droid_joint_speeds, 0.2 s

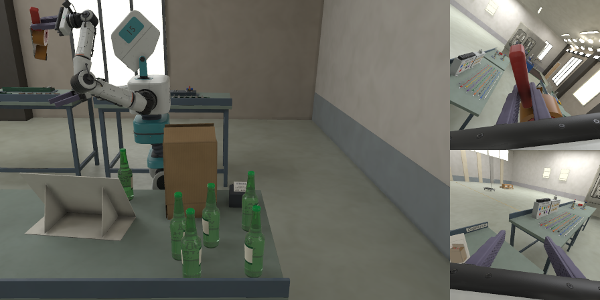R joints 81 9 -73 117 19 -78 68, 501 150 1206, 80 55 -24, 57 -82 0, 88. L joints 117 34 -39 95 55 -94 82, 517 194 1578, 98 -19 -10, -7 -69 72, 22. Torso joints 393. Base. Camera -150 1970 1592, -11 -93 -34, -99 11 1

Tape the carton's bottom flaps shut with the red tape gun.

[0.00, 0.00, -0.01, -0.01, -0.01, 0.01, 0.00, 0.31, 0.16, -0.52, -0.49, -0.06, -0.19, -0.20, -0.03, 1.00, 0.002, 0.000, 0.000, 0.00]
